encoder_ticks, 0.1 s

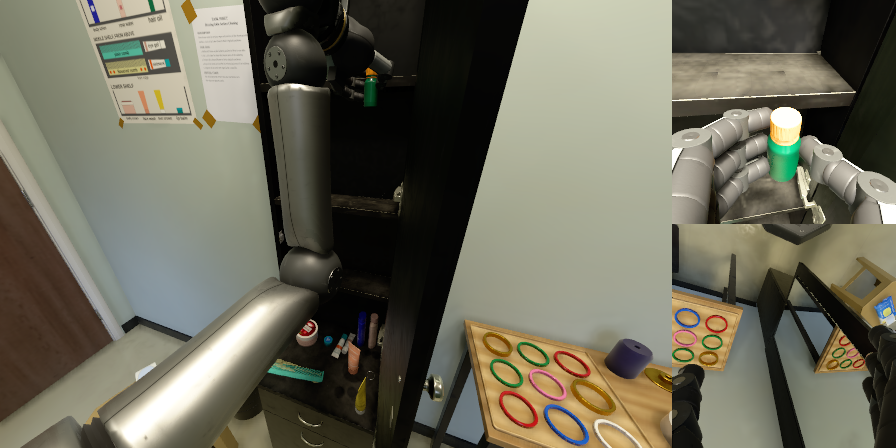R joints 27 121 37 134 -71 68 51, 279 -243 625, 21 31 -93, -44 87 20, 126, tips 0 -75 145, 23 74 147, 0 74 147, -23 74 147. L joints 88 -14 5 94 -5 -109 90, 654 116 876, 92 -23 -31, -24 -97 0, 22, tips 0 20 145, 23 -17 146, 0 -19 147, -23 -17 146. Torso joints 659. Base. Head 17 25. Camera 142 25 816, 86 27 -43, 30 -95 0
2356,3429,2468,3577,1240,2818,2627,126,0,-75,145,23,74,147,0,74,147,-23,74,147,3049,1886,2100,3113,1994,803,3069,22,0,20,145,23,-17,146,0,-19,147,-23,-17,146,659,0,0,2048,2245,2333

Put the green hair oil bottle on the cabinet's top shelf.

2355,3429,2468,3577,1241,2818,2627,126,0,-75,145,23,74,147,0,74,147,-23,74,147,3154,1872,2167,2977,2007,842,3015,7,0,11,142,23,-14,145,0,-12,145,-23,-14,145,659,0,0,2048,2245,2333
